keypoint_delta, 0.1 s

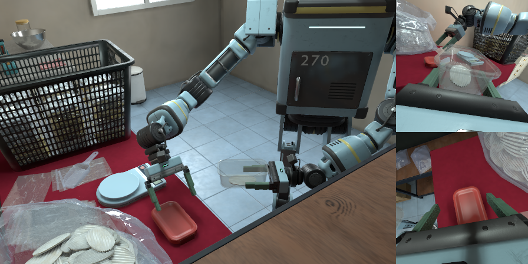R -101 671 762, 33 77 -54, -86 1 -51, 110. L 131 673 860, -100 0 4, 4 0 100, 76. Camera 782, -2 50 87, 100 5 0

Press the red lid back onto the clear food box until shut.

R488524495501499505506497497 L500500500500499490501499510
